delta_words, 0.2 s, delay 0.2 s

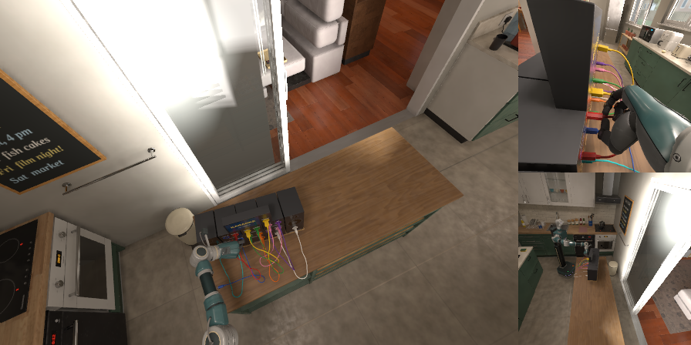R -273 1151 322, 14 88 46, 99 -13 -4, 0, tips 16 38 104, 21 55 108, 7 44 66, -10 41 58, -21 41 53. Base. Camera 2213, -12 84 53, 99 14 0

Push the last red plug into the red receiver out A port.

R up 15 near 14 tipaway 0 open 15t501487502i497513500m499499507r500499508l500499505 B500500500
